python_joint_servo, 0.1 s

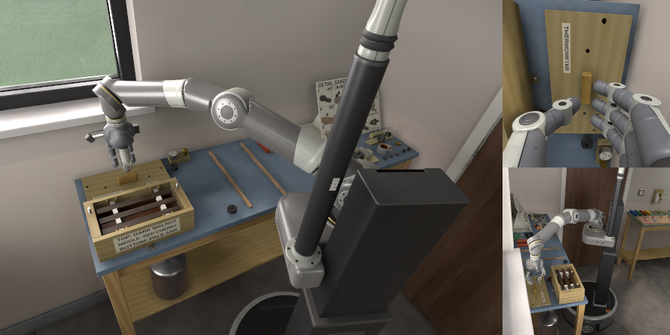R joints -56 68 16 37 -43 90 18, 434 672 105, 3 0 -100, 92 38 3, 17, tips 0 -21 176, 30 19 178, 0 19 178, -30 19 178. Torso joints 820. Base. Camera -500 416 866, 75 -17 -63, -13 -99 11
arm.servo_j([-0.983, 1.180, 0.281, 0.650, -0.758, 1.569, 0.310])
arm.gripper.move(0.017)
arm.move_thumb(0.000, -0.021, 0.176)
arm.move_index(0.030, 0.019, 0.178)
arm.move_middle(0.000, 0.019, 0.178)
arm.move_ring(-0.030, 0.019, 0.178)
torso.move(0.820)
base.move(0.000, 0.000, 0.000)

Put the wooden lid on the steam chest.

arm.servo_j([-0.982, 1.203, 0.281, 0.654, -0.750, 1.524, 0.332])
arm.move_thumb(0.000, -0.022, 0.176)
arm.move_middle(0.000, 0.019, 0.179)
